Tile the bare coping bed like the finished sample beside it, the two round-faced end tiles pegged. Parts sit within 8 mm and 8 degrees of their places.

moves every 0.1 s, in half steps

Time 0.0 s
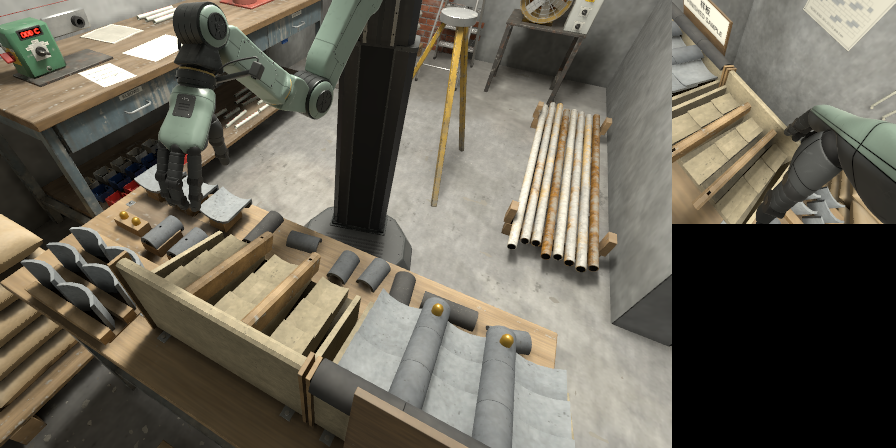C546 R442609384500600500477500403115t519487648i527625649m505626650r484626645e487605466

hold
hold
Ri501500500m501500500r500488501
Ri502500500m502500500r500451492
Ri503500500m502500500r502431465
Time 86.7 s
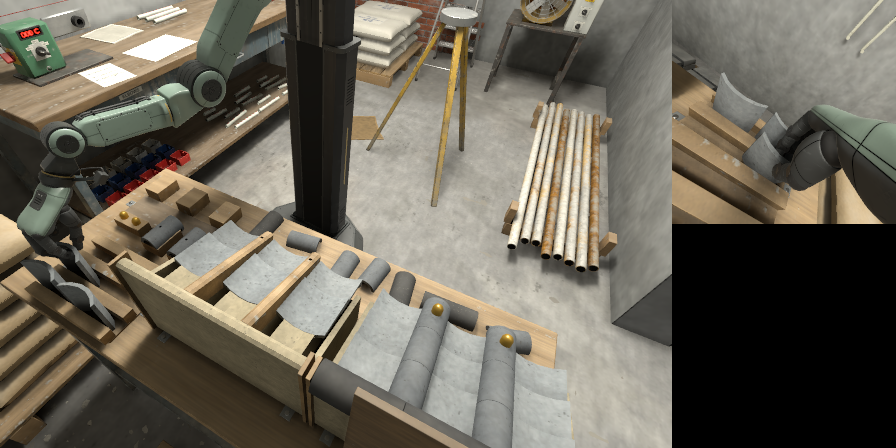C546 R345668388500600501453500412004t520542649i531566650m508565650r487549577e416606478

R502474499t502519494m499490496r500500496
R500446500t502520493i498490496m499489495r500500497
R504424499497500500500t502521492r500500497
R518416497491500504500m499489494r500501497
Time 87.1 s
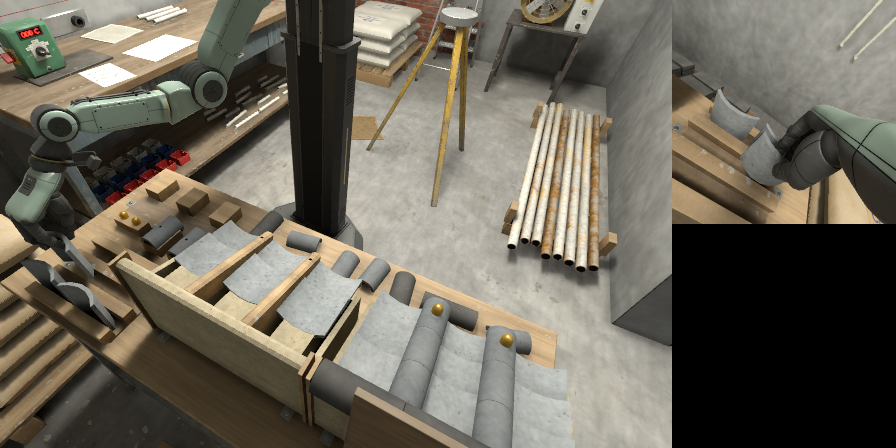C546 R346656388499600498453498412003t520543648i530566650m508565650r487549573e416606478

R534420495484500509500r500501497
R554434493479502513500
R579448492476502515500r500501497
R596462496475502516500
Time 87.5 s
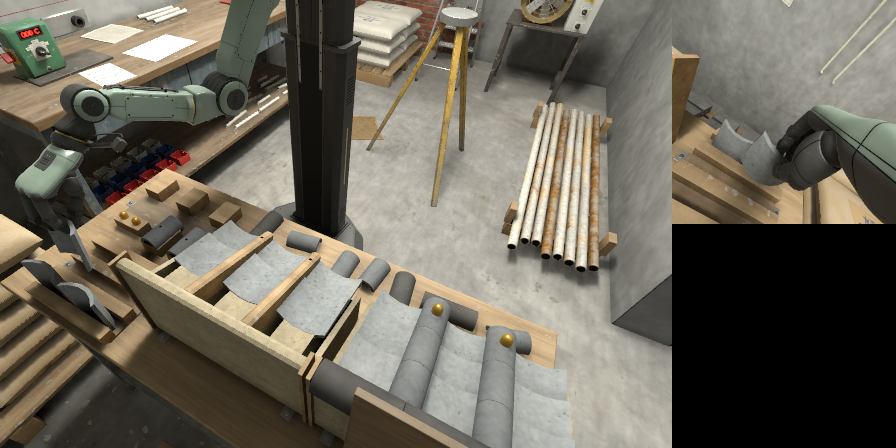C546 R359642386488598482453479414003t520543648i530566650m508565650r487550569e428616486

R605472505475502516500
R610476511473500517500r500501498
R612478517472500516500
R610478519473500514500
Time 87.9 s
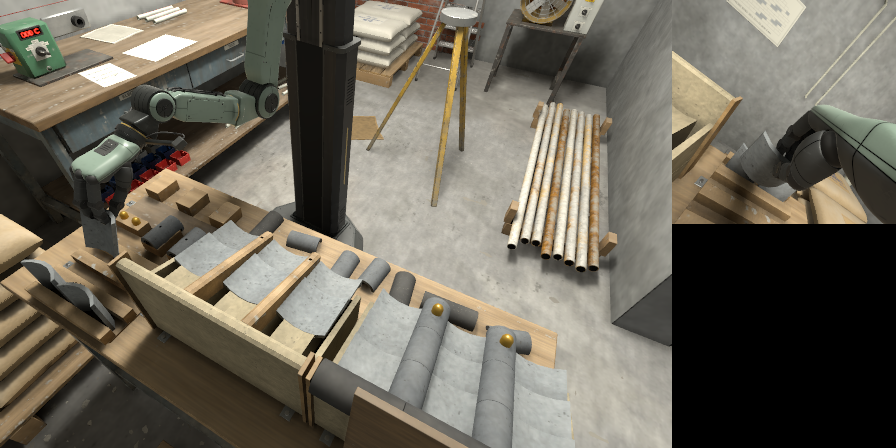C546 R380637388477591465456458421003t520543648i530566650m508565650r487551567e447626502

R611480513473498514500
R609480507473498514500
R609480500472496513500
R602480490474496512500
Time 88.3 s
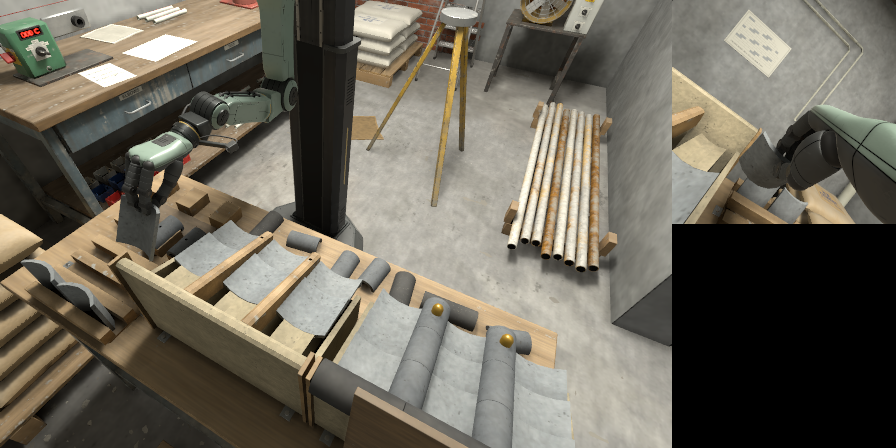C546 R407631389467577445463436432003t520543648i530566650m508565650r487551567e460630519

R587482484477498509500
R573484479479498508500
R563488474481496509500
R551494465483498507500
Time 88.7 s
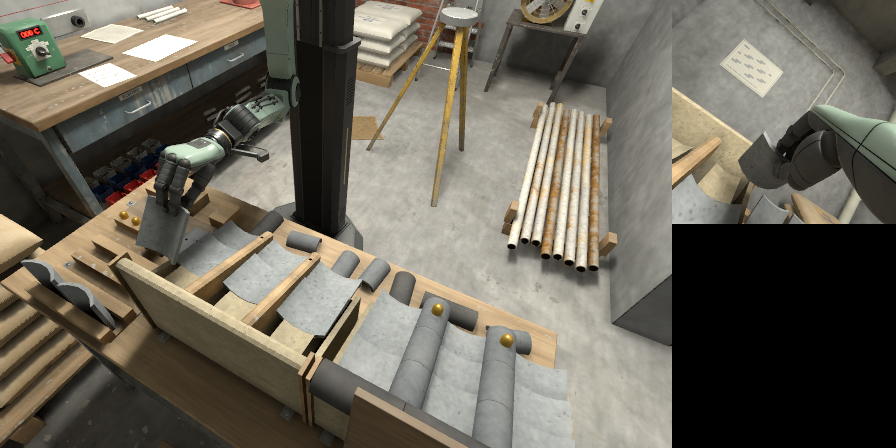C546 R422627383463566434469424442003t520543648i530566650m508565650r487551567e463630524

R542496459485498506500
R539498459486498508500
R534506468489498505500
R525510480491498504500
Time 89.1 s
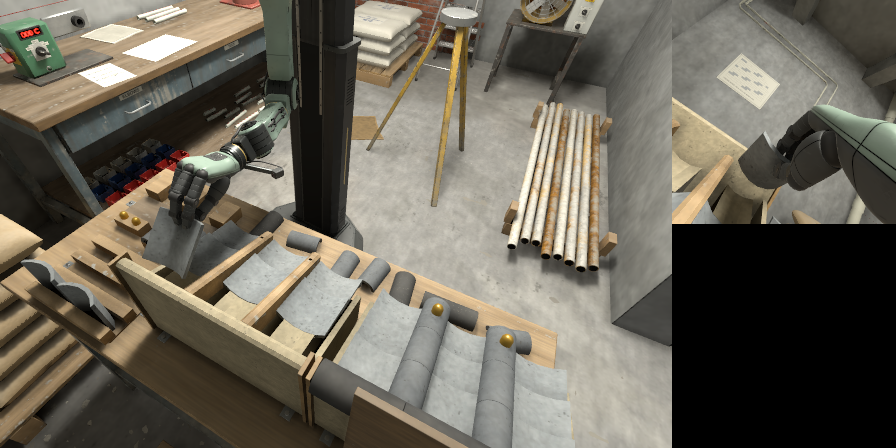C546 R430628375461557428473418449003t520543648i530566650m508565650r487551567e462630519

R511506492
Rt501520493m499488494
hold
hold
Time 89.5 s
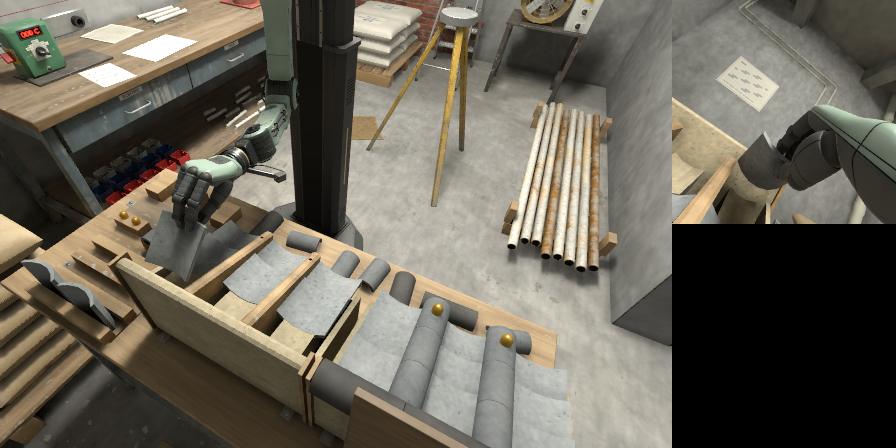C546 R431628374461556427474417450003t520543648i530566650m508565650r487551567e462630518

hold
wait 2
R498498504
hold
hold
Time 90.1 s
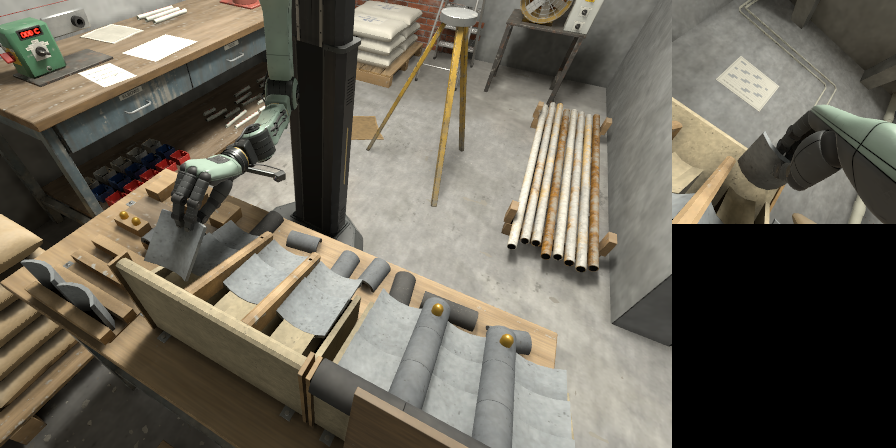C546 R431628374461556427474417450003t520543648i530566650m508565650r487551567e462630519

hold
R498510497
R497524492501500504500
R495538489502500506500
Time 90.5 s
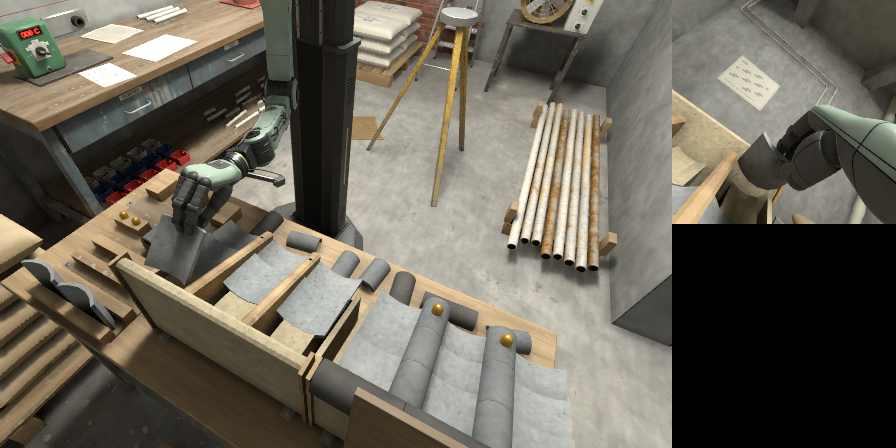C546 R430632373460556427476417450003t520543648i530566650m508565650r487551567e462630518

R495546489
R495548494496500501500
R499546498492500499500
R501542502492500499500
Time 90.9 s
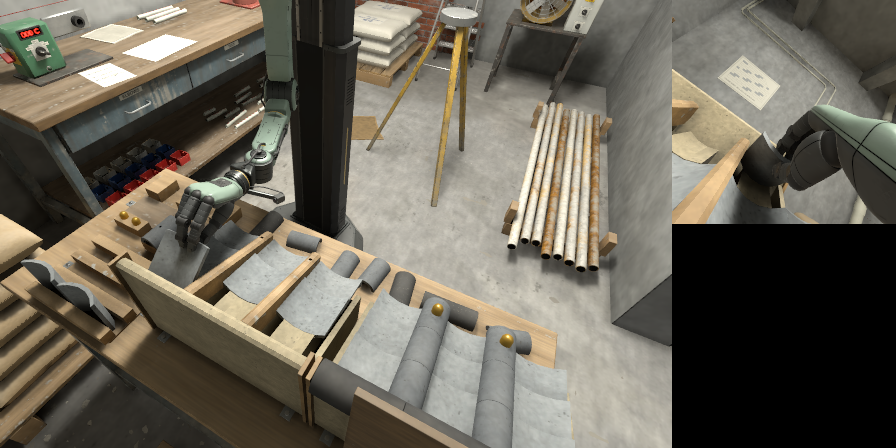C546 R429642372460553426476415453003t520543648i530565650m508565650r487551567e462630516

R502542506491502501500
R502542506491500504500
R501536502492500503500
R499524498496500501500
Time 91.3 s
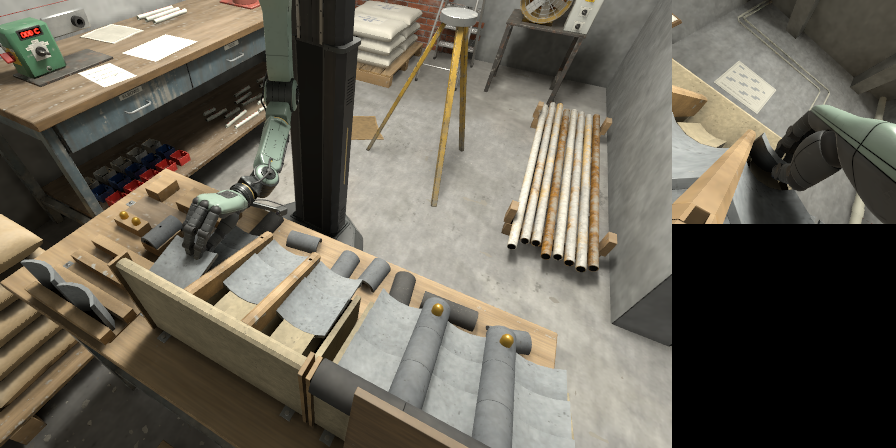C546 R430650373458547422478412459004t519540649i530563649m508564649r487551567e462630515

R499514498
Rt502523492i499494498m499490495
hold
R497504500502500499500
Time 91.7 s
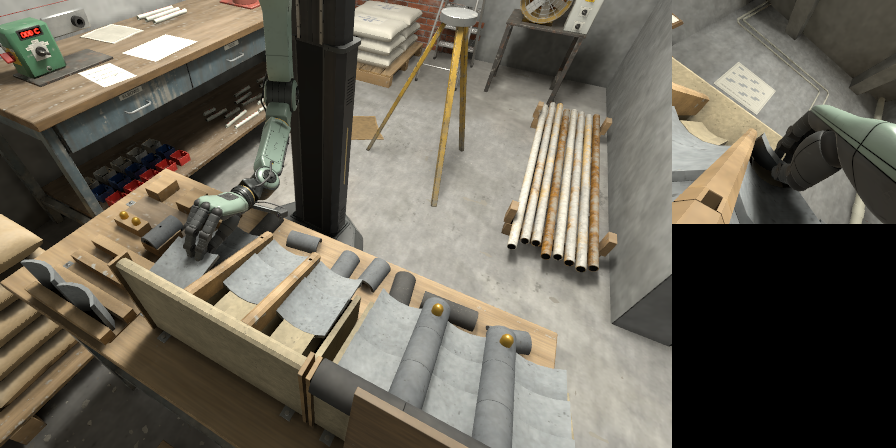C546 R430650373458546422478411459004t519540649i530563649m508564649r487551567e462630515

hold
hold
R493508498508502494500t501518494i499495498m499492496
R494510495516502491500t500506498i500498499m500497499
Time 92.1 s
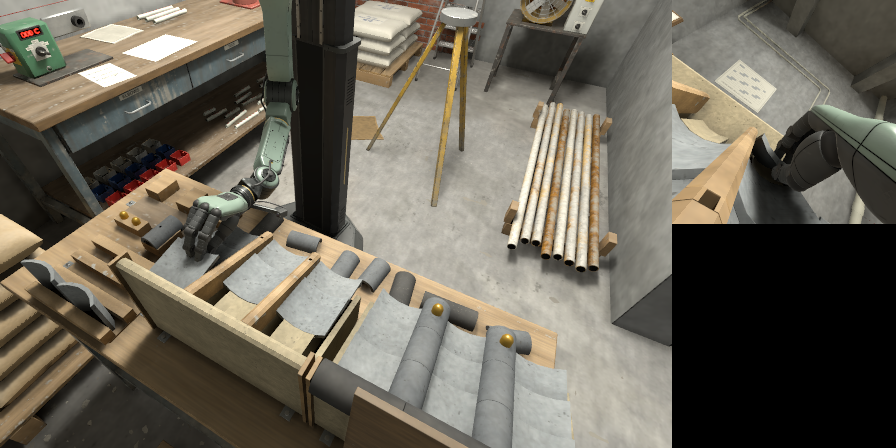C546 R430651373458549424477413456006t519538649i530563649m508564649r487551567e462630515

R492508493517500490500t500501500i500501500m500500501
R494504492517500490500t500501500m500501500
R494500492516500491500i500502500
R496496491516500491500t501503499i500502500m500500499
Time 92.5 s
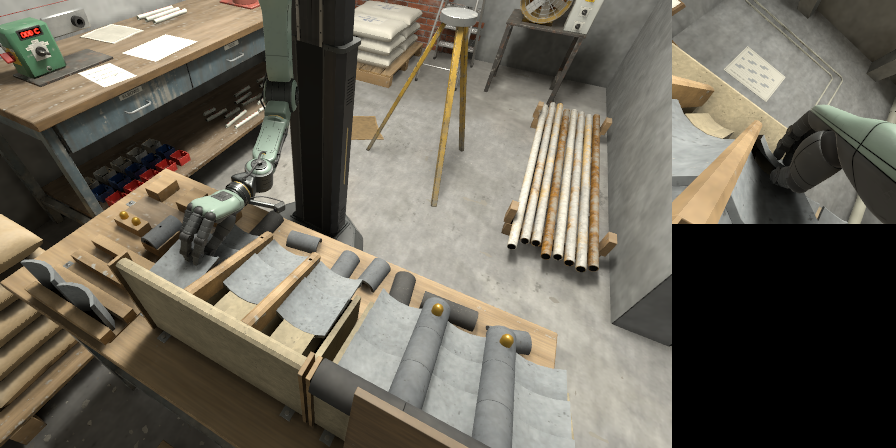C546 R429652372462561430472420447013t519533650i530564648m508567650r487551567e462630515

R494496492516502491500t501502499i500504501m500502500
R494496492516500491500t500501498i500510501m500508500r500499504
R494496492516500491500t500499498i500513501m500514500r500498506
R494494492516500491500t500495498i501513501m500516500r500499506
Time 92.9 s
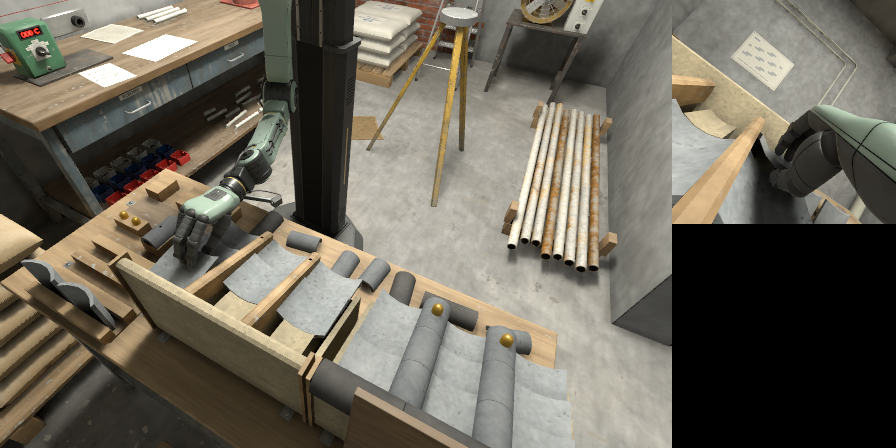C546 R428652370466571438466429438028t520531649i530577650m508578650r487550572e462630513

R498498497517500490500t500492498i501510500r500499507
R501502502522500489500m500504500r500499506
R504504505525500487500t500496499i500503500r500499505
R509506509523500488500t500499500
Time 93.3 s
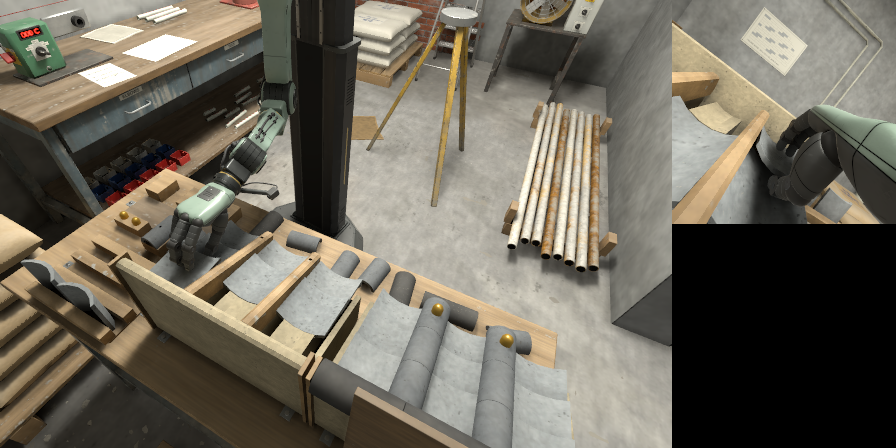C546 R429653371473583450461444427043t519522647i531584650m508585650r487548579e461629509

R512508513519498491500t500501501
R508506511511498495500t500502501
R501504502t500504501
R494502495t500504501
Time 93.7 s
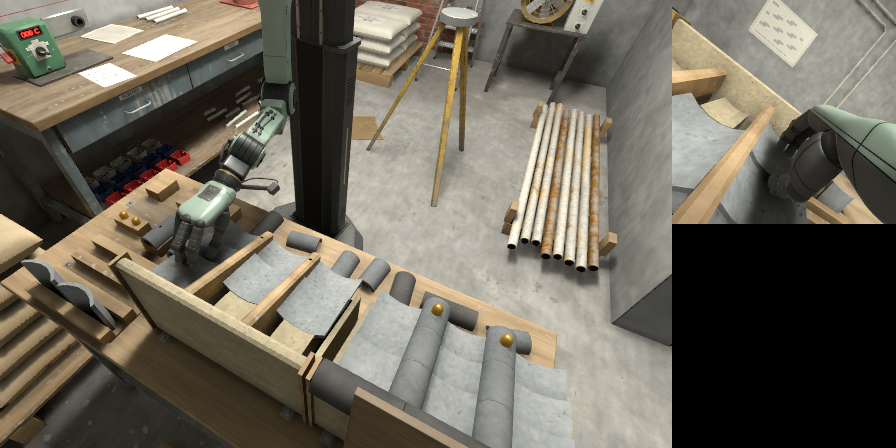C546 R430654373476587456460450423040t519525648i531585650m508585650r487548579e461629509

R492500489
R494498492
hold
R499500498t500503500
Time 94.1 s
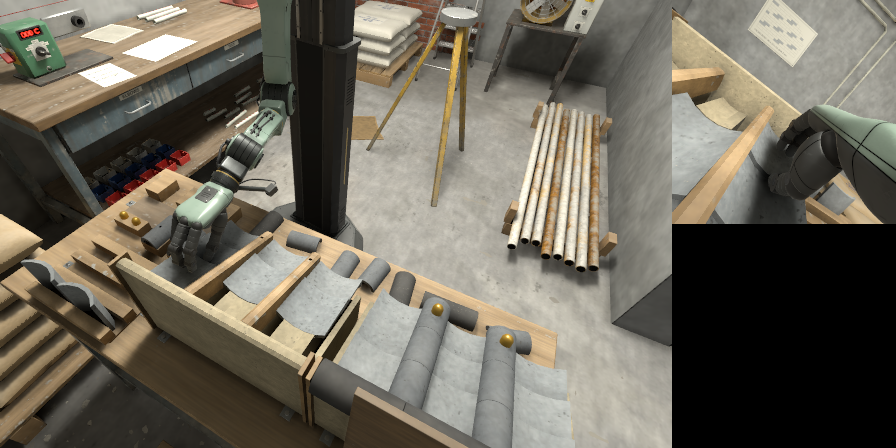C546 R429654372476587456460450423039t519526649i531585650m508585650r487548579e461629507

hold
hold
Rt500502499
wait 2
R502500499t500501500
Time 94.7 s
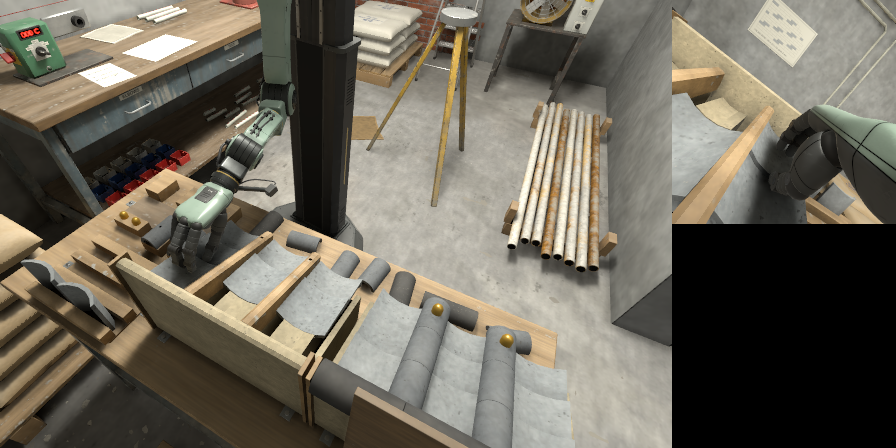C546 R429654371476587456460450423037t520528648i531585650m508585650r487548579e461629507

hold
hold
hold
R500494503t500499500i500497500m500497500
R501486509t500501500i500499500m500499500
